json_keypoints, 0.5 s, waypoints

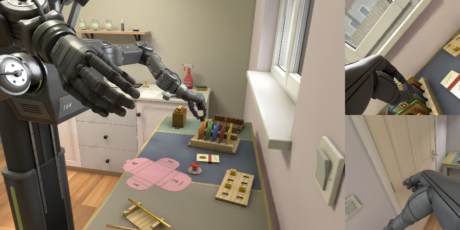R 481 -340 425, 73 37 -57, 47 -88 2, 81, tips 13 -10 103, 18 89 104, 3 90 105, -11 90 102, -24 88 86. L 449 321 155, 33 9 -94, -94 -1 -34, 6, tips 13 -26 105, 13 -51 106, 6 -38 54, -8 -34 49, -18 -34 45. Base. Camera 653 -664 513, -30 89 -34, 95 32 1
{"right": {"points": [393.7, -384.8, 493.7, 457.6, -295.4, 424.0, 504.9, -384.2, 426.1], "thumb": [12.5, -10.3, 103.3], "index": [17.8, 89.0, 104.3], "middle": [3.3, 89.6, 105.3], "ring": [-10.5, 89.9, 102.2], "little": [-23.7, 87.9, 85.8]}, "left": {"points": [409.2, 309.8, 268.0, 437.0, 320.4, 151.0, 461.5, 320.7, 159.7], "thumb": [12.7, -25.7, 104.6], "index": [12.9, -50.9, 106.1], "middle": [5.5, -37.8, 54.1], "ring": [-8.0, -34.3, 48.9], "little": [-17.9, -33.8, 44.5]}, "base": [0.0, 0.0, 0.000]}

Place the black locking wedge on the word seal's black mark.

{"right": {"points": [393.3, -384.7, 493.7, 457.3, -295.4, 424.1, 504.5, -384.2, 426.1]}, "left": {"points": [298.5, 461.8, 272.9, 316.9, 483.9, 156.0, 336.2, 485.2, 160.9], "thumb": [13.7, -34.5, 101.8], "index": [13.9, -42.2, 103.6], "middle": [5.5, -37.8, 54.0], "ring": [-8.2, -34.0, 49.4], "little": [-17.6, -33.8, 44.6]}, "base": [0.1, 0.2, 0.000]}
